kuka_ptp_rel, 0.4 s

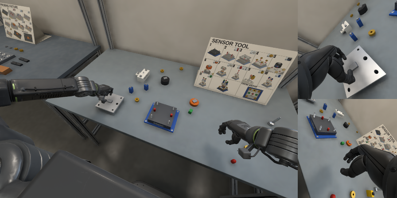R joints 101 67 -121 138 -135 48 -122, 409 -172 134, 1 0 -100, 87 49 1, 25, tips 13 21 104, 20 58 106, 5 58 105, -9 34 55, -18 32 50. L joints 93 85 -123 111 46 -32 51, 457 406 55, 0 1 -100, -100 1 0, 21, tips 13 -16 91, 14 -63 91, 5 -36 63, -8 -34 56, -17 -33 50. Torso joints 748. Base. Head 22 50. Camera 123 29 593, 59 24 -77, 37 -93 0

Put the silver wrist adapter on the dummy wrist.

R: PTP_REL {A1 -0.03, A2 0.07, A3 0.00, A4 0.08, A5 -0.10, A6 0.02, A7 0.04}
R: GRIP(24.7)
L: PTP_REL {A1 -4.15, A2 -2.49, A3 -0.13, A4 -2.76, A5 -5.19, A6 3.76, A7 5.61}
